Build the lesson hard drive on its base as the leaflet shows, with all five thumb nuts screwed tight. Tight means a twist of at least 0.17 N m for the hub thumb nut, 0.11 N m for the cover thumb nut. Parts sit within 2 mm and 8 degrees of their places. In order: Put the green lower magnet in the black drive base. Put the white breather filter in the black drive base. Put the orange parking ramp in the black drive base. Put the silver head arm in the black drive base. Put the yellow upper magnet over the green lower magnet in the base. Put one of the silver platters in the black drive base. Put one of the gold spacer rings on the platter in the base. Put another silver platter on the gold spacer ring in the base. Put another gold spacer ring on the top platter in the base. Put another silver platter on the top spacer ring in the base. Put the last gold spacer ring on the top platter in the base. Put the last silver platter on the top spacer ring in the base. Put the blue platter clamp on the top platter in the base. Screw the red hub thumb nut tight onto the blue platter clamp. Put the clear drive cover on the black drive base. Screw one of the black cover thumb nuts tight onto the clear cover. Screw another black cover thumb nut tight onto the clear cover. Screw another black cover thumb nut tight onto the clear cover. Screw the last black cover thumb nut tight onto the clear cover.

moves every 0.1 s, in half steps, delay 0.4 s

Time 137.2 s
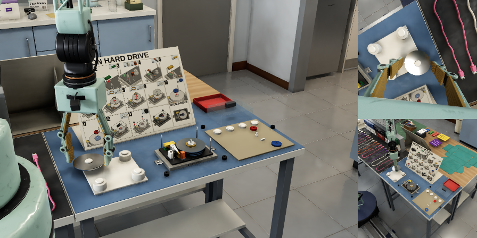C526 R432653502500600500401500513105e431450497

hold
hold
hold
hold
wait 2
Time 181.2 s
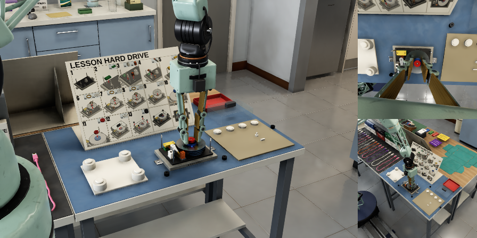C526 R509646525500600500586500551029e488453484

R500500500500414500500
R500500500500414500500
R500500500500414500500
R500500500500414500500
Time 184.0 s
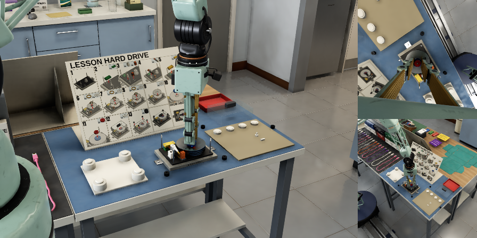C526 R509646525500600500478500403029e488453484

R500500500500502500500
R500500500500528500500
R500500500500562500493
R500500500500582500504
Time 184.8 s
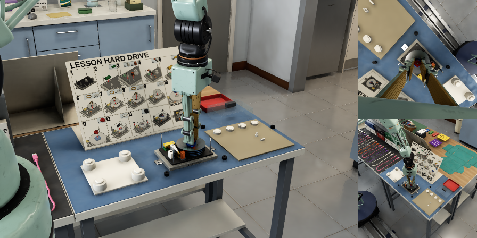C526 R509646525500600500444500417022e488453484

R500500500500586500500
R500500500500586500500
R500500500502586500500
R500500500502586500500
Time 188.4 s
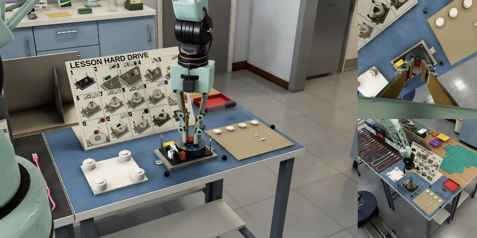C526 R509646525500600500597500477022e488453484

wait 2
R500500500500486500500
R500500500500454500500
R500500500500426500500
R500500500500416500500
R500500500500414500500
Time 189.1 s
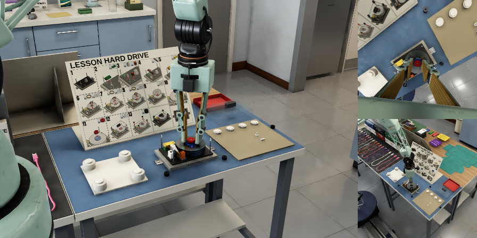C526 R509646525500600500598500478029e488453483

R500500500500414500500
R500500500500414500500
R500500500500414500500
R500500500500414500500
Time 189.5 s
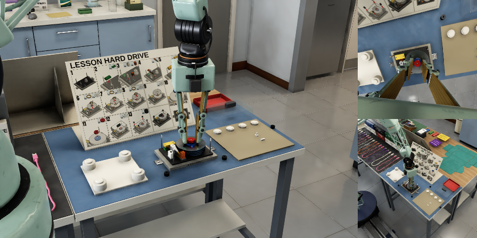C526 R509646525500600500596500529029e488453483

R500500500500414500500
R500500500500414500500
R500500500500414500500
R500500500500414500500
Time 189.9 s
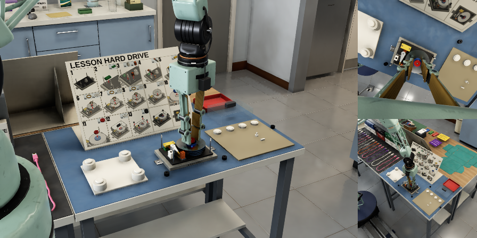C526 R509646525500600500560500580029e488453484

R500500500500414500500
R500500500500414500500
R500500500500414500500
R500500500500414500500
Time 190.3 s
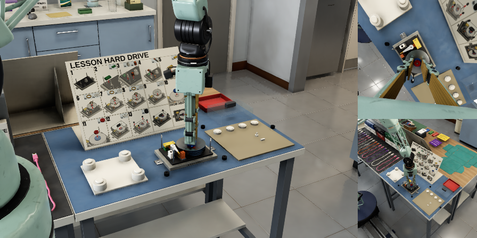C526 R509646525500600500502500600029e488453483

R500500500500414500500
R500500500500414500500
R500500500500414500500
R500500500500414500500
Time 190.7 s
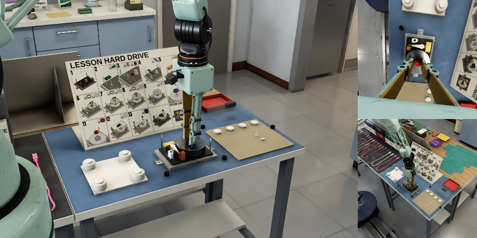C526 R509646525500600500443500582029e488453483

R500500500500414500500
R500500500500414500500
R500500500500414500500
R500500500500414500500
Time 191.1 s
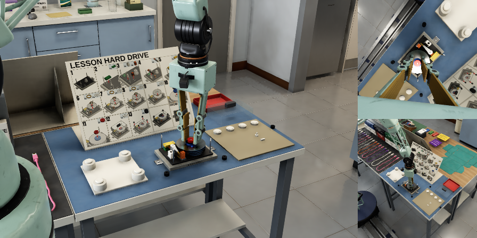C526 R509646525500600500405500533029e488453483

R500500500500414500500
R500500500500414500500
R500500500500414500500
R500500500500414500500
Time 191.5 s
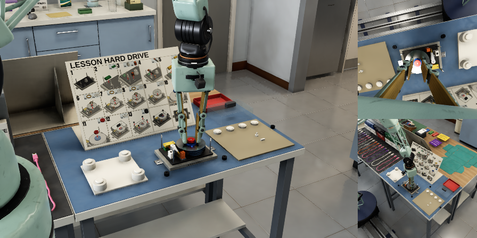C526 R509646525500600500404500471029e488453483

R500500500500414500500
R500500500502426500500
R500500500502458500500
hold
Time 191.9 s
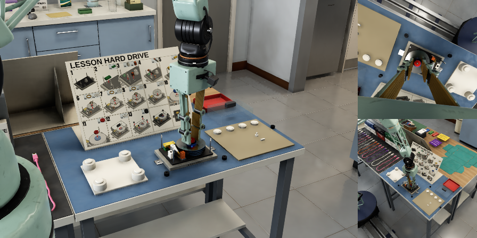C526 R509646525500600500434500425029e488453483

hold
hold
hold
hold
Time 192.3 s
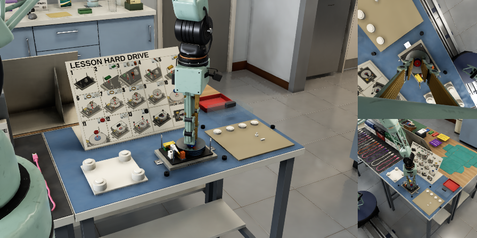C526 R509646525500600500478500402029e488453483

R500502500
hold
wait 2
R500500500500500500487
hold
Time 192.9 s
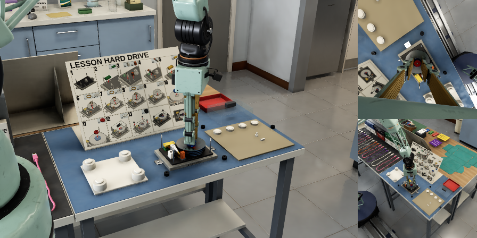C526 R509646525500600500477500403029e488453483

hold
hold
R500500500500502500500
R500500500500528500493
R500500500500560500504
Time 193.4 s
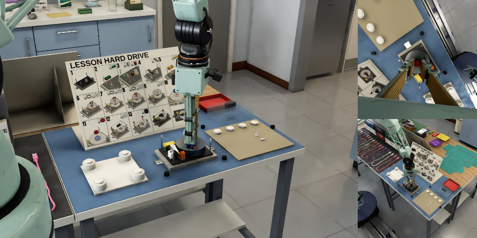C526 R509646525500600500477500403022e488453483

R500498500500580500500
R500498500498586500500
R500498500498586500500
R500500500500584500500
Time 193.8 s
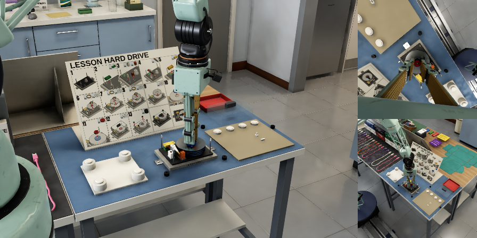C526 R509646525500600501458500409022e488453483

R500500500502584500500
R500500500502586500500
R500498500498586500500
R500498500500584500500
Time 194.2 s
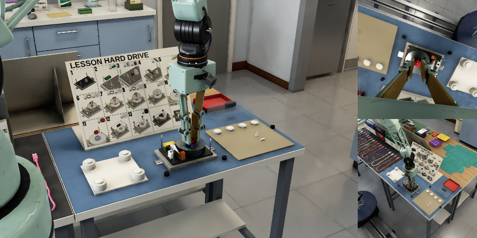C526 R509646525500600500413500450022e488453484

R500500500502586502500
R500500500502586500500
R500500500498586500500
R500498500498584500500
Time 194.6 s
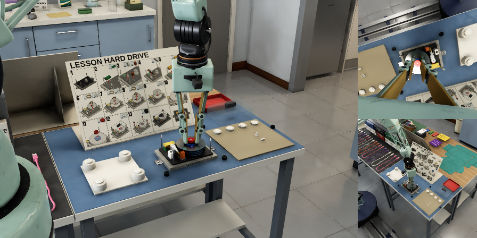C526 R509646525500600500400500510022e488453484

R500500500500584502500
R500500500502584500500
R500500500500586500500
R500500500500586500500
